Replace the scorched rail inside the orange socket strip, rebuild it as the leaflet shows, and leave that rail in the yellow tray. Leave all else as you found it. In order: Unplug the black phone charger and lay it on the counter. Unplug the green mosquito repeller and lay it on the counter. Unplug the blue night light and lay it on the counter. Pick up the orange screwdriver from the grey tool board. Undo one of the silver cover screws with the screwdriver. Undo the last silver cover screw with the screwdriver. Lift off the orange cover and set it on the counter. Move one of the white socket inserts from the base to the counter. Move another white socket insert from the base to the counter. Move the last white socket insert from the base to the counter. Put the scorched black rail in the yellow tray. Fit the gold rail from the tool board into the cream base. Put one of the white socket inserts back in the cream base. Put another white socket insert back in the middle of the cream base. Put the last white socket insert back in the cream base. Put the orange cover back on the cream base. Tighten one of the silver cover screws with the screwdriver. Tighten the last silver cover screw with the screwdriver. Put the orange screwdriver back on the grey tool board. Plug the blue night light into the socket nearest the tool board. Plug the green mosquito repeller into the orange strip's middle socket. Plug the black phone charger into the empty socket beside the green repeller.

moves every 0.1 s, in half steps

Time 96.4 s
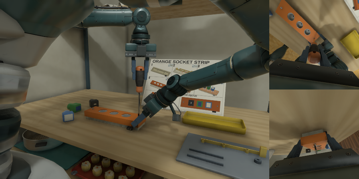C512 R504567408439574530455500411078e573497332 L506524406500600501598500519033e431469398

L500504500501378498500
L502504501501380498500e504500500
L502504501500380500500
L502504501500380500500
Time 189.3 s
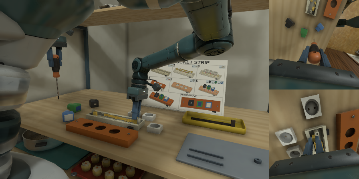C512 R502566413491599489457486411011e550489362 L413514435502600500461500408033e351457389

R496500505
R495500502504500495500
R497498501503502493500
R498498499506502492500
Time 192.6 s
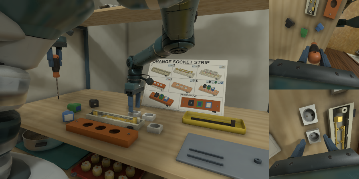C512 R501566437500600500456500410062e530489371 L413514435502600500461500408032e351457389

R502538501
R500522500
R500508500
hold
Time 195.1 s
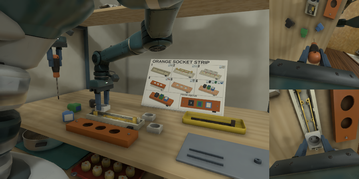C512 R465560427500600500456500410045e515486375 L413514435502600500461500408032e351457389

hold
hold
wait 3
R499506502497500514500
R498512504494500526500
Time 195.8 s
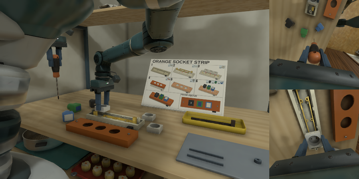C512 R465561427494600499456496410045e516487374 L412514435502600500461500408032e351457389

R503520503496500520500
R500522500498498510500
R500518500
R499514502
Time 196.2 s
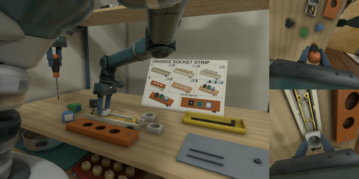C512 R465565428487599497457491410045e518491373 L412514435502600500461500408032e351457389

R500508504
R502504505503502499500
R501502503510502496500
R503504499514502493500
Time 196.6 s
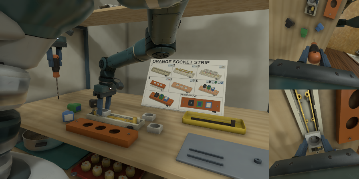C512 R465566428489599501456496410045e518491373 L413514435502600500461500408032e351457389

R503502497509502493500
R505502498502500494500
R503502497496500490500
R501504498492500484500
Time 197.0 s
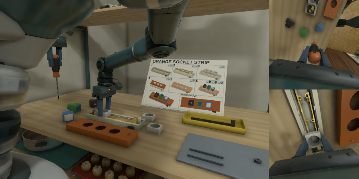C512 R466567428495600502456500410045e518491373 L413514435502600500461500408032e351457389

R497504501493500486500
R497504501495500491500
R500504500500500496500
hold
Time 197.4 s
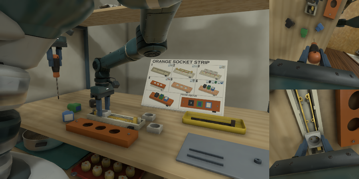C512 R466567428501600500456500410045e512491374 L413514435502600500461500408032e351457389

hold
R500504500498500499517
hold
hold
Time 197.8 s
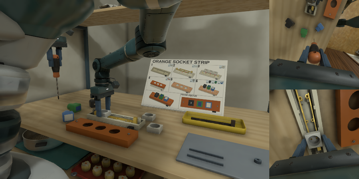C512 R466568428502600499456500410060e511491374 L413514435502600500461500408032e351457389

hold
R501496498
R500480500
R502464501
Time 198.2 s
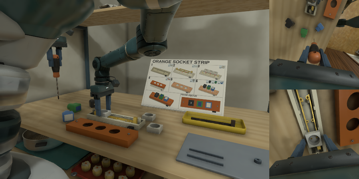C512 R466565428502600499456500410062e512490374 L413514435502600500461500408032e351457389

R511452500
R529452499
R558466502e559474498
R582484501e573482491
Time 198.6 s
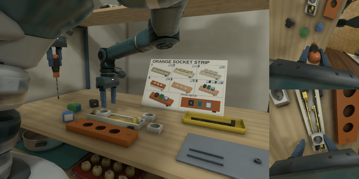C512 R475557428502600499456500410062e520485375 L412514435502600500461500408032e351457389

R597498501499500502500e578492484
R599502502e576496477
R599504502e568498476
R597504501502500501500e564496477
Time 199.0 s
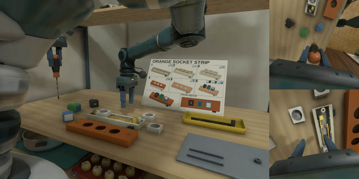C512 R495557428501600499456500410062e536484371 L413514435502600500461500408032e351457389

R599504502
R597504501
R582504501
R564504503
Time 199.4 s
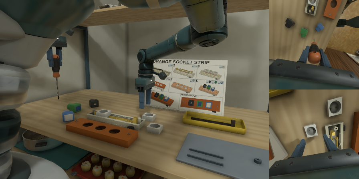C512 R514558428500600500456500410062e548483365 L413514435502600500461500408032e351457389

R536502502
hold
hold
hold
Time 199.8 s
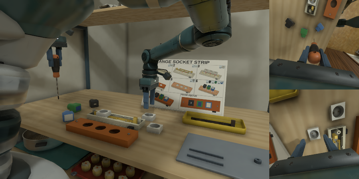C512 R517558429500600500456500410062e550483364 L412514435502600500461500408032e351457389

hold
R500516500
R500532500
R498542499
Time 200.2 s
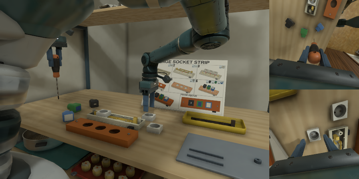C512 R517562429500600500456500410062e549485364 L413514435502600500461500408032e351457389

R500542500
R500542500
R498538499
R497522501
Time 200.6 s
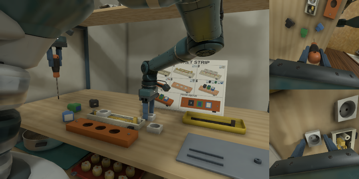C512 R517570429500600500456500410062e546490364 L413514435502600500461500408032e351457389

R500508500
hold
R500500500499500502460
R500500500499500502460
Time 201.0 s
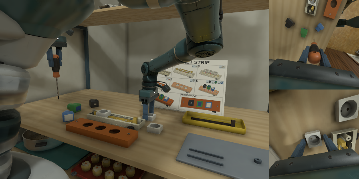C512 R517571429500600500456500410057e545490364 L413514435502600500461500408032e351457389

R500500500500500500460
R500500500500500500460
R500500500500500500490
R500500500500500500490
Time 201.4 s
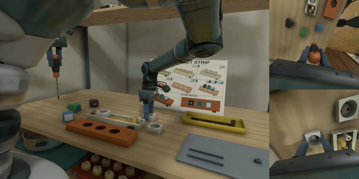C512 R517571429500600500456500410045e545490364 L413514435502600500461500408032e351457389

R500496500500500500490e501492503
R500478500e511478500
R498456499e514474502
R491442496
